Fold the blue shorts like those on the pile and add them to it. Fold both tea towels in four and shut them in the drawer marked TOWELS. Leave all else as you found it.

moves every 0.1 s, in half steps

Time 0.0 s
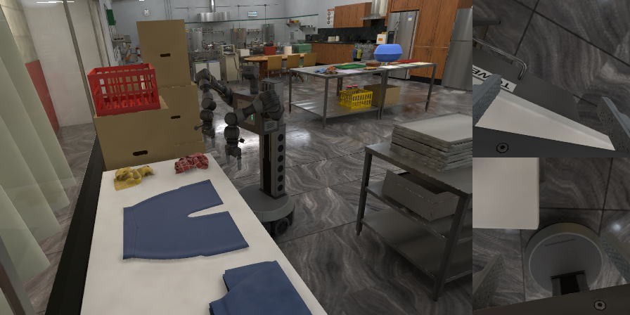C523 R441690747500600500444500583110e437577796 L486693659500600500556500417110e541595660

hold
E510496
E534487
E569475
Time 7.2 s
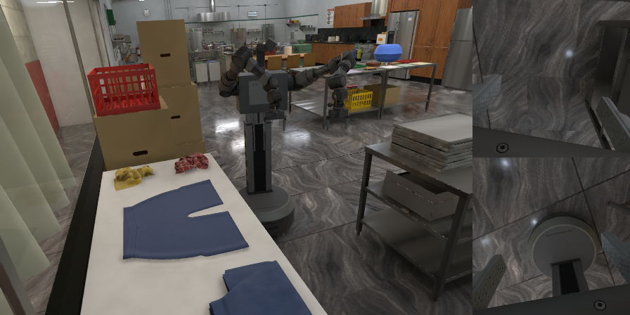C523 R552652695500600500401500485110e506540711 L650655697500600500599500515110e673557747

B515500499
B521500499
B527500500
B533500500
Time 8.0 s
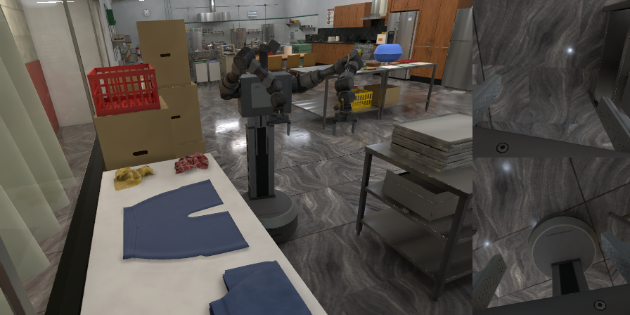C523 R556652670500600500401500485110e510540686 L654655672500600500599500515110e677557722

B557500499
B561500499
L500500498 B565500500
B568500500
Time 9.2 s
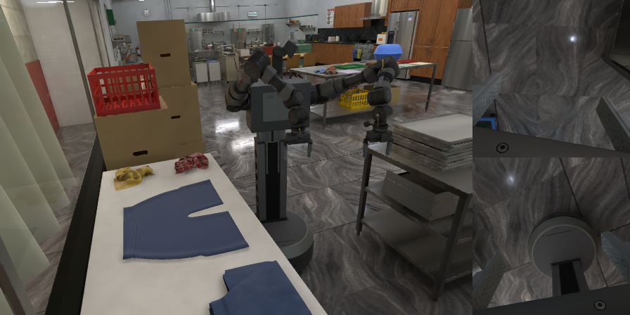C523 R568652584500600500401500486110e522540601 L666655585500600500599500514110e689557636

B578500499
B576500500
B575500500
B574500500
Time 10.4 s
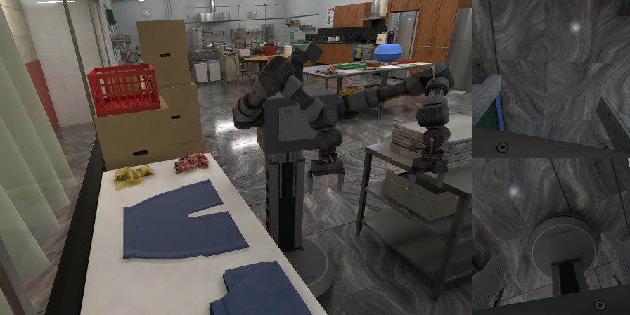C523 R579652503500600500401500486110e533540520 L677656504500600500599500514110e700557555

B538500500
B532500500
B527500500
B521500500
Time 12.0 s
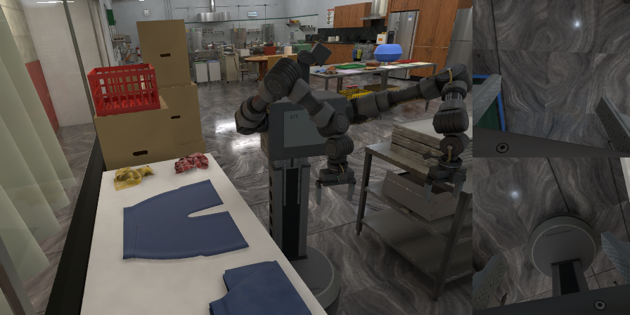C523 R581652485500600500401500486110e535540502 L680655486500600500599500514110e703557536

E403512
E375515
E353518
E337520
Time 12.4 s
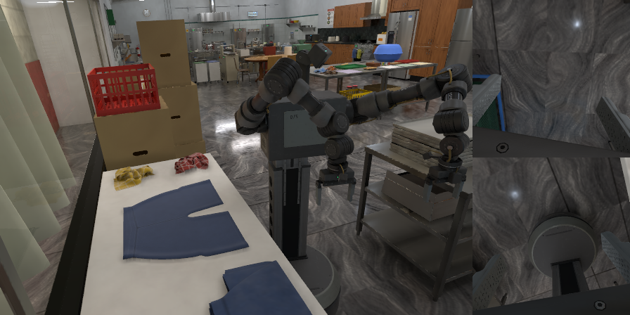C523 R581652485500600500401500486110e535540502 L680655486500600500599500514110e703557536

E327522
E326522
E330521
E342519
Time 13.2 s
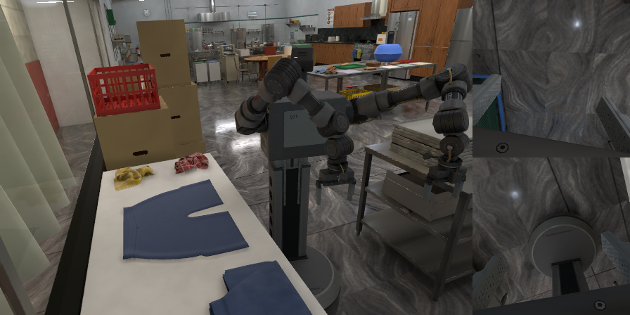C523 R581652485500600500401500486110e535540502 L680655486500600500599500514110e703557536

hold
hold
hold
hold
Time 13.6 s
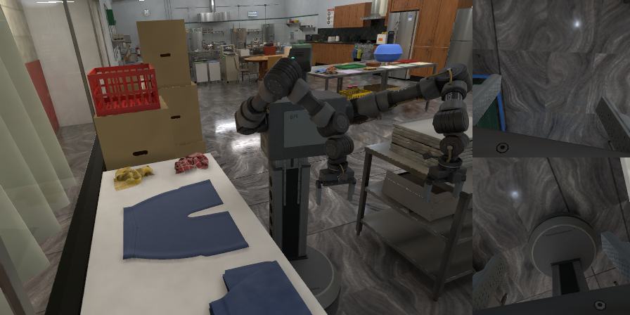C523 R581652485500600500401500486110e535540502 L680655486500600500599500514110e703557536

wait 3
R497500499500502500500
R491498495500510500500
R482496488501522502500
R471494482501536504500
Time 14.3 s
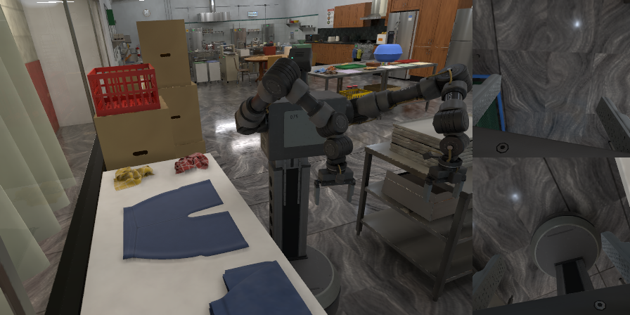C523 R579652483499600500400499496110e534540501 L680655486500600500599500514110e703557536

R460492475502550506500
R449490471502562506500
R440488468501574508500
R431488467502584510500e454500488
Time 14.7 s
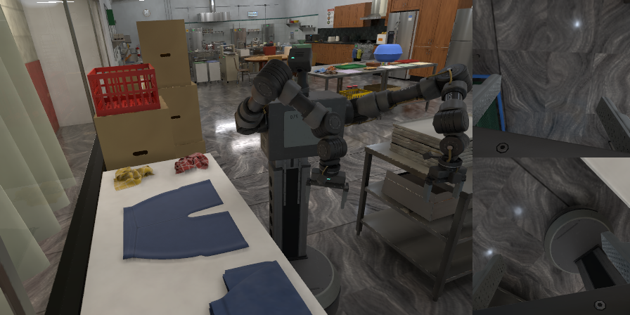C523 R569650478495600503408495538110e527540498 L680655486500600500599500514110e703557536

R423488469503594512500e452502487
R415488470503602514500e442504485
R409490472504608516500e437508482
R405492478505612517500e434510486
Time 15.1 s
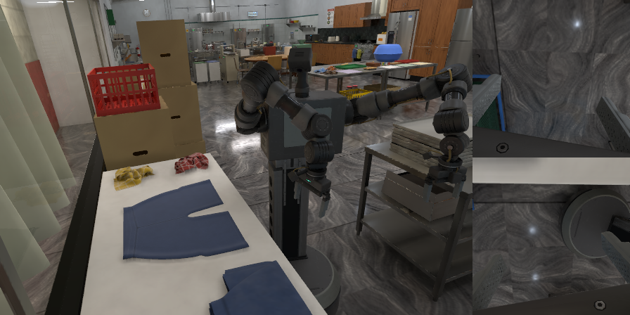C523 R552648472491599510455486588110e516541495 L680655486500600500599500514110e703557536

R402492481504614520500e433512488
R401492490505616522500e432512491
R404494498505614524500
R408496502506610526500
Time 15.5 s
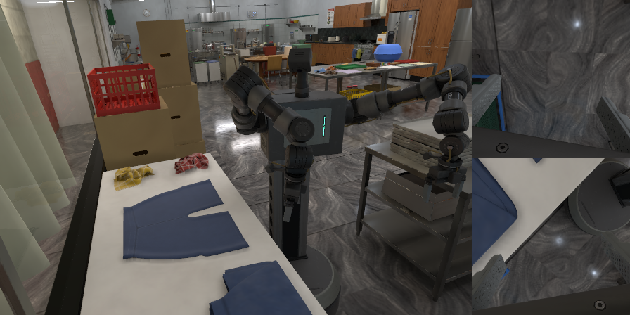C523 R533646470489597522532482593110e502544493 L680655486500600500599500514110e703557536

R414496507506606526500
R422496510507598527500e445514498
R430498513508590525500e452512500
R441498513508580525500e460512501
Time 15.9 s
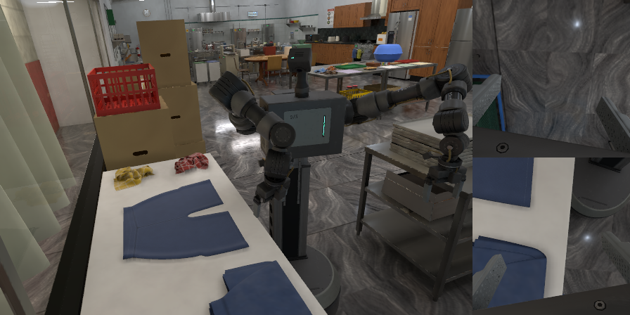C523 R518646472491594534584489553110e490547493 L680655486500600500599500514110e703557536

R450498514507568523500e461512500
R458500513507556519500e468512502
R468500511506544515500
R475500508504532511500
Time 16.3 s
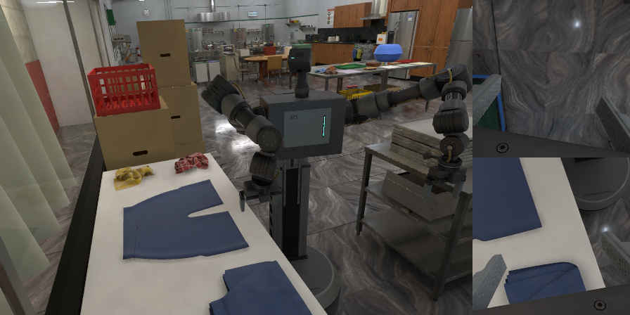C523 R511646474494591541598498519110e483549493 L680655486500600500599500514110e703557536

R489498504503518507500
R494500502
hold
hold
hold
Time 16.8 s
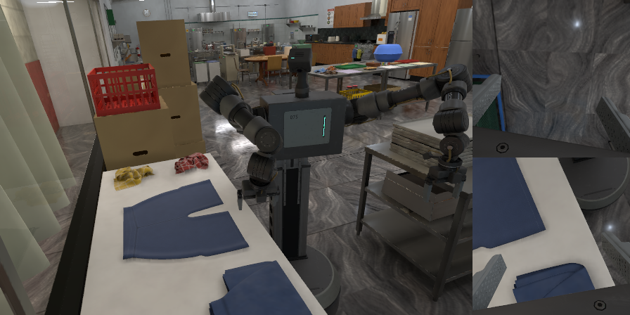C523 R509646475494591542599500514110e482550493 L680655486500600500599500514110e703557536

hold
L503498503
L510494504
L520490507499500498500
L525486509
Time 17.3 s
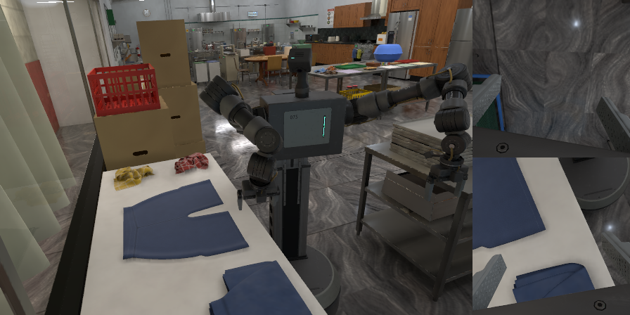C523 R510646475494591542599500514110e482550493 L682654487501600500599499514110e703557538

L531484513497502499500
L537480517497502499500e516484534
L545478521497502497500e516480541
L549476526497502499500e519482546
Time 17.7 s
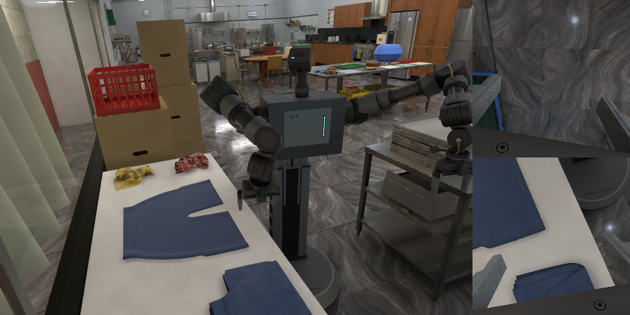C523 R510646475494591542599500514110e482550493 L690650490502600498599499513110e706554544

L551476531496502500500e524488553
L555476536496502500500e526488559
L555478540496502500500e525490563
L555480545496504501500e526496565
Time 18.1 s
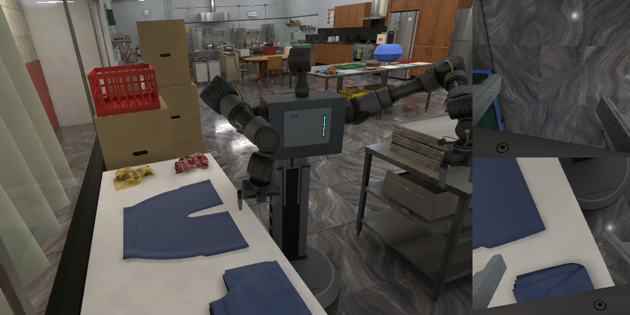C523 R510646475494591542599500514110e482550493 L700646497501600495599499511110e711552555

L552482550497506503500e527500571
L548486554496506506500e528506575
L544492556496508506500e530514579
L536498557495510509500e530522579
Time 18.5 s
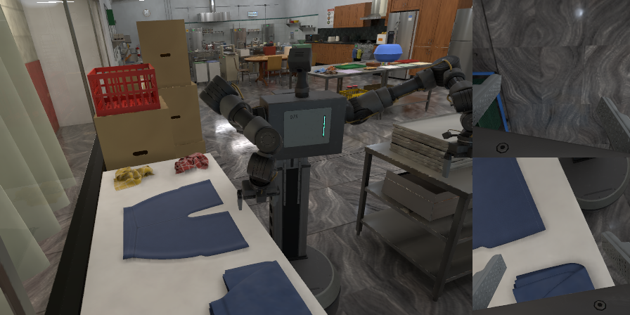C523 R510646475494591542599500514110e482550493 L710643508497600492600504506110e717553570

L529506555494512511500e527528578
L518514555493514514500e527536578
L508520553493516514500e525544572
L497526546491520515500e524554566
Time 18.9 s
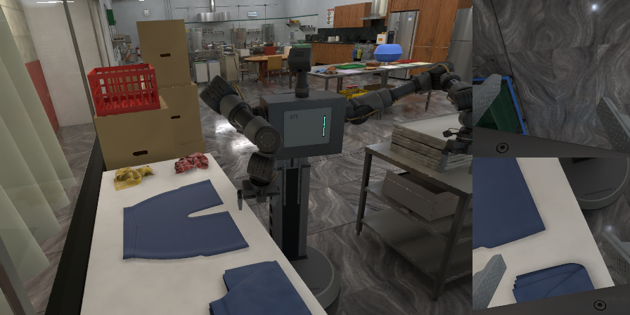C523 R510646475494591542599500514110e482550493 L713646518487598487599513496110e723560586

L488532539490522517500e522560560
L475536529488526518500
L465538521486530519500
R500500500 L455538512483536517500e517576532
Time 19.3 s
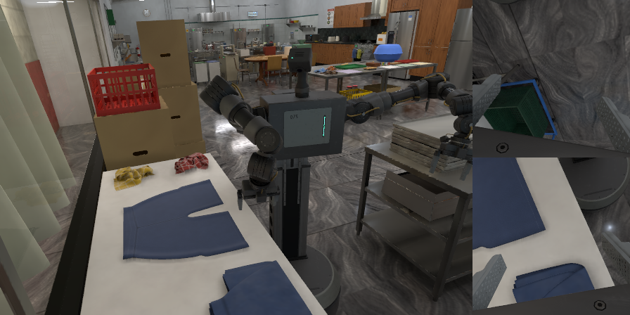C523 R510646475494591542599500514110e482550493 L708653524472594482594523476110e727573596

L446536505481538516500e513578523
L438534495479540517500e510578509
L430532487478544515500e509576494
L421528480476548516500e507578480
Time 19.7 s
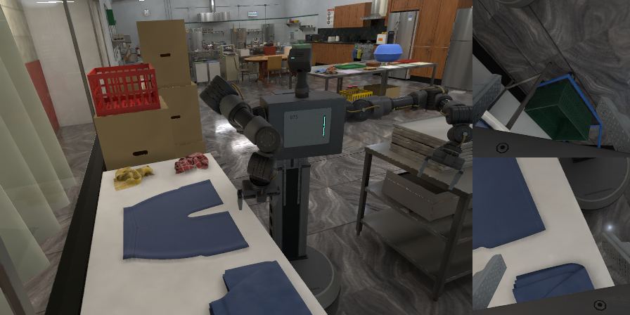C523 R510646475494591542599500514110e482550493 L695660522456588479580527447110e729588599

L414522474475550512500
L410516469473552513500e503570460
L407508468471554509500e501558450
L404500465469558508500e497550439
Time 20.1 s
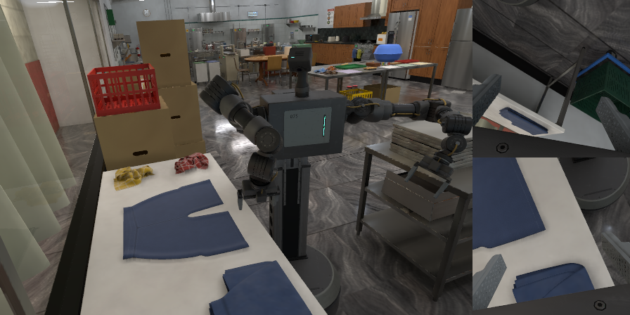C523 R510646475494591542599500514110e482549493 L678663517443580482553520418110e730602591

L402496466468560506500e495540429
L404490470467560505500e493530423
L409486472468560500500e489516420
L415482476467562498500e487502415
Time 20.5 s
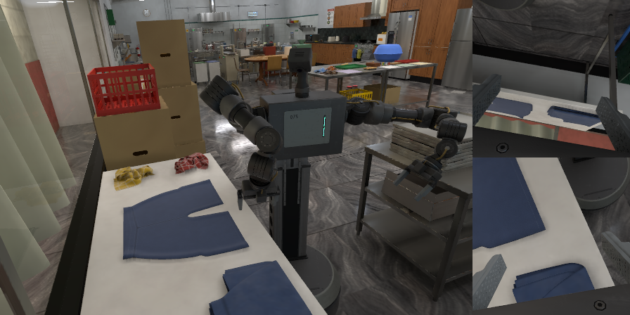C523 R510646475494591542599500514110e482550493 L659661511436576491515500401110e728608577

L422480482468562496500e485490414
L429480485469560493500e482482417
L442484489470558490500e480470424
L453488491471556488500e479462427
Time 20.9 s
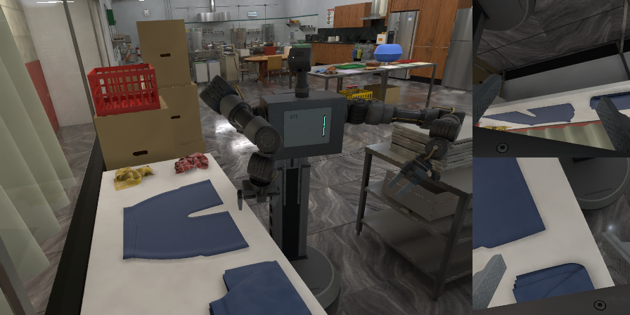C523 R510646475494591542599500514110e482550493 L646658508438578501473480406110e725605560

L467492494472554485500e480452435
L478494494474552483500e478448440
L490496496477548479500e476442447
L499498496478546479500e475434454
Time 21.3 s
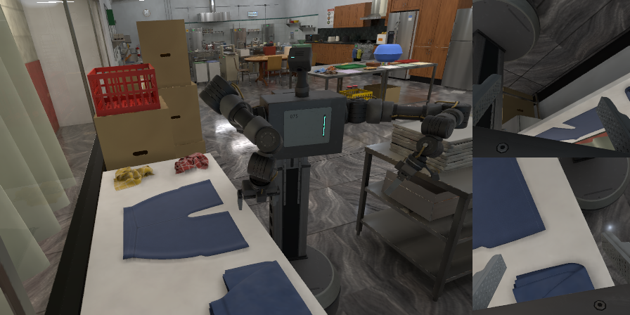C523 R510646475494591542599500514110e482549493 L642657507449586507441471425110e720595549

L509500496480544476500e475434460
L519496493480540478500e475430471
L524494495482538477500e478432479
L530494494484534476500e475434482
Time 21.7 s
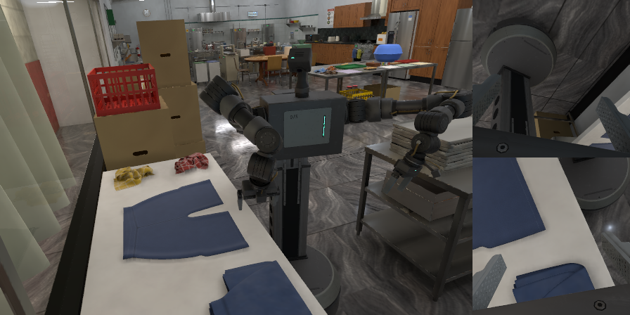C523 R510646475494591542599500514110e482550493 L646656506465593507419473448110e716582542

L533492495486532476500e477438486
L536490494488530477500e476440488
L538488493489528478500e479440496
L536486494492524480500e480444497
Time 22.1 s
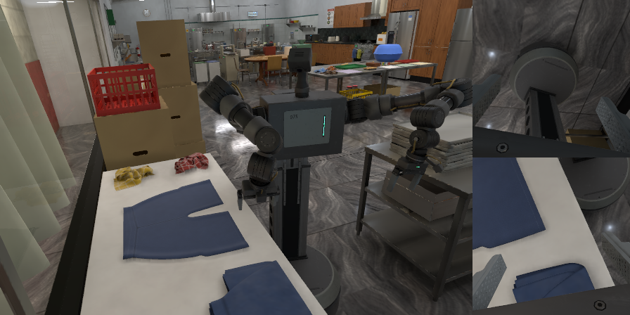C523 R510646475494591542599500514110e482550493 L653654504481598504407483467110e711570540

L537486496493520481500e481450501
L535484497493518483500e482454503
L533486497494516485500e486458508
L530486499496514484500e484464504
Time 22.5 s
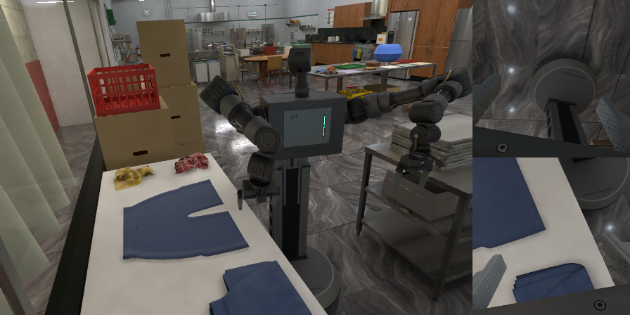C523 R510646475494591542599500514110e482550493 L660651504492600502402492480110e708561541

L528488500497512486500e487468505
L521488498498508490500e489474504
L517490500497506493500e491480504
L513494499498504494500e494486502
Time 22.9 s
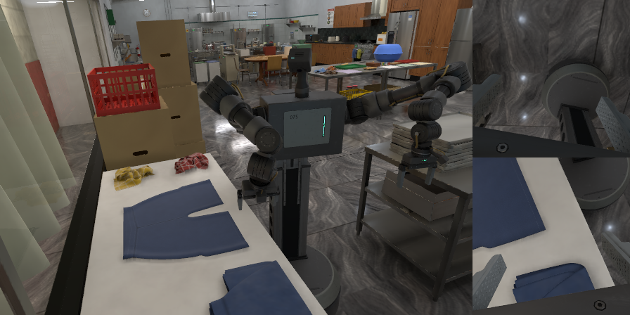C523 R510646475494591542599500514110e482550493 L664649503499600500401499485110e706555542

L509496501499504496500
hold
hold
hold
B497500500
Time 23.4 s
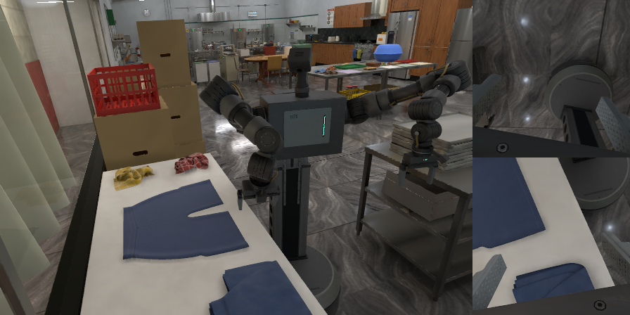C523 R510646475494591542599500514110e482550493 L665649503500600500401500486110e706554542

B489500500
B475500500
B461500500
B449500500
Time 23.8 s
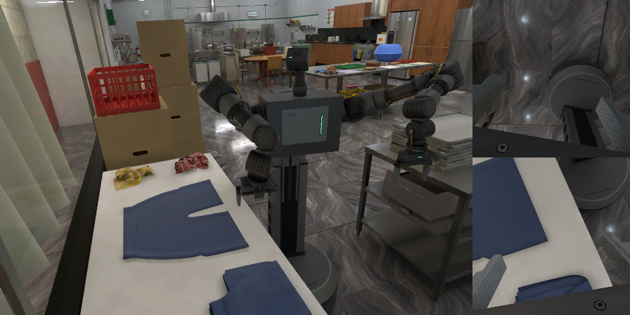C523 R508646485494590543599500514110e481550501 L663649514500600500401500486110e704554551

B440500500
B435500500
B435500499
B436500499
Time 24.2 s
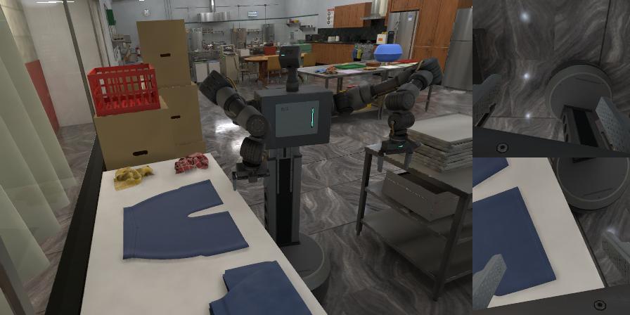C523 R504646512494591542599500514110e477550527 L659649541500600500401500486110e701554576

B442500499
B449500500
B461500500
B475500500
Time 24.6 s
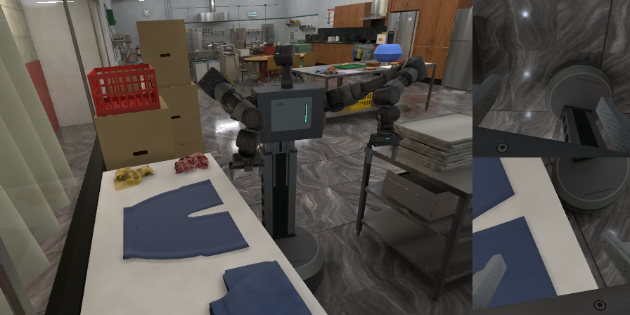C523 R501645532494591542599500513110e474550548 L657648560500600499401500487110e698554597

B489500499
B498500494
B501500483
B501500469
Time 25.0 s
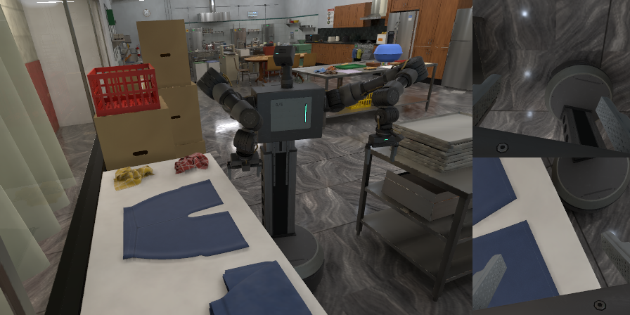C523 R498646534495590542599500511110e472550552 L654649557500600500401500489110e696554597

R495498504 L496496502 B500500455
L495496502 B500500445
R495500503 L495498498 B500500436
B500500428
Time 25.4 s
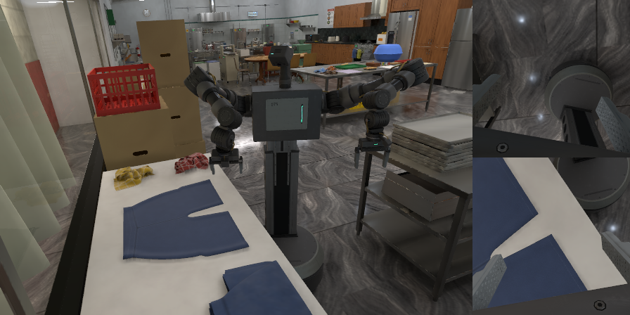C523 R479646546502591542600500494110e458550566 L636649544500600500400500506110e686554578

B500500422
R498500501 B500500420
L498498504 B500500418
B500500420
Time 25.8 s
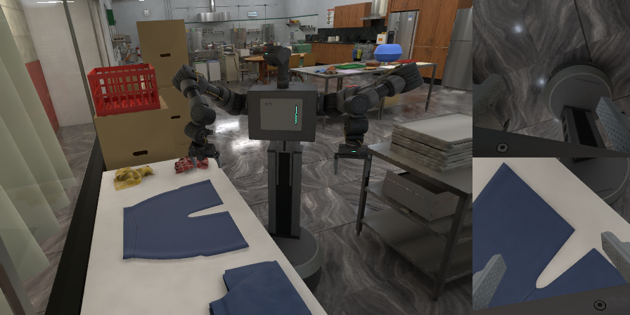C523 R456646567512591541596500472110e440550592 L609649529500600500404500528110e665554551

B500500423
B500500427
B500500435
B500500445
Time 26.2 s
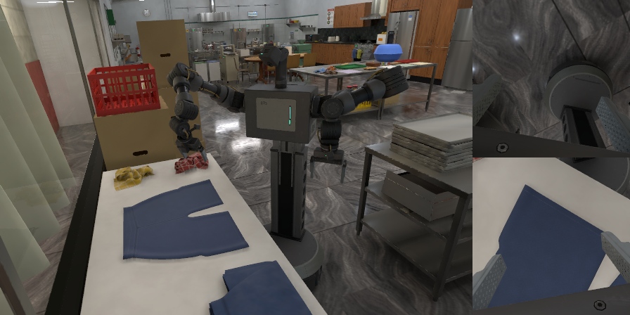C523 R440646590520591538588500453110e429550618 L582649522500600500412500547110e641554531

B500500456
R503500499 L504500500 B500500468
R504500498 B500500482
B502500493
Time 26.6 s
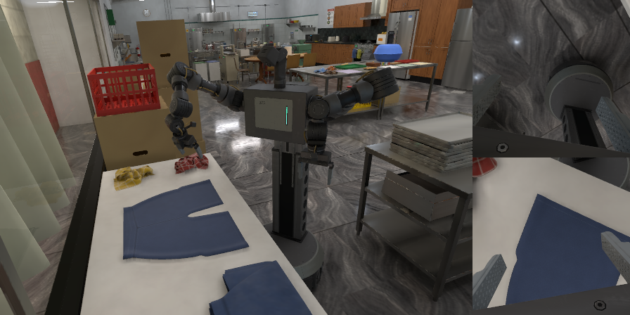C523 R435646600523591536584500446110e426550631 L572649521500600500416500554110e628554524

R504498497 L505500498 B510500500
B522500501
B536500501
B548500501
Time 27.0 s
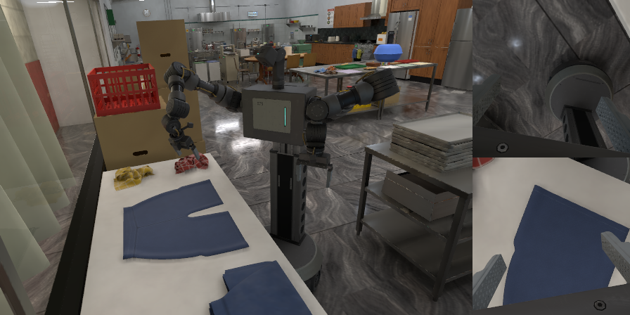C523 R431645591522591536584500446110e422550624 L568648513499600499416500554110e625554518

L492504494 B557500501
B563500501
B566500501
B566500501
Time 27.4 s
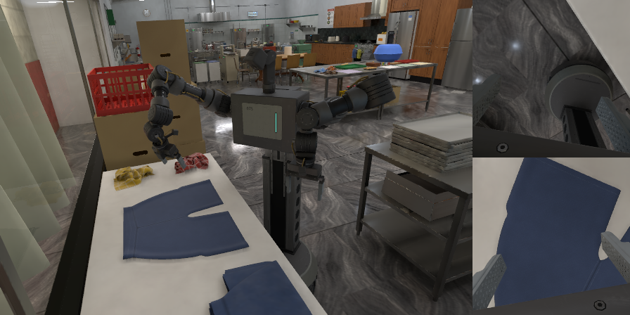C523 R416646568522591536585500447110e409550603 L553649490500600500415500553110e611554497

B563500501
R500500500 L500500500 B557500501
B549500501
B537500500
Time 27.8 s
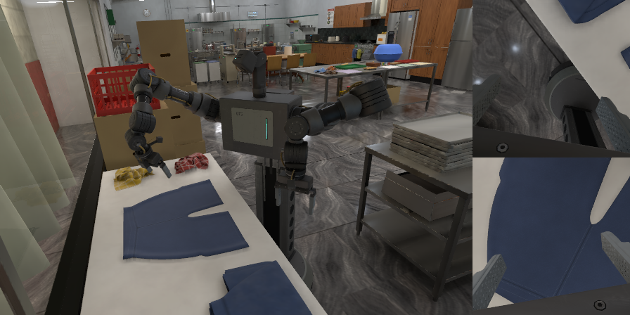C523 R404646549523590536585500447110e396550582 L541649471500600500415500553110e599554477

B524500500
B510500500
hold
hold
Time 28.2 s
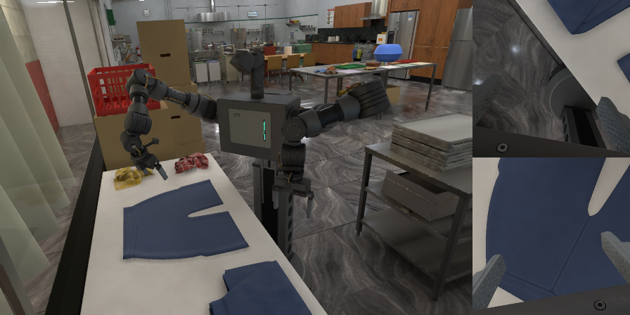C523 R403646546522590536585500447110e393550577 L540649468500600500415500553110e596554471

hold
hold
hold
E508506
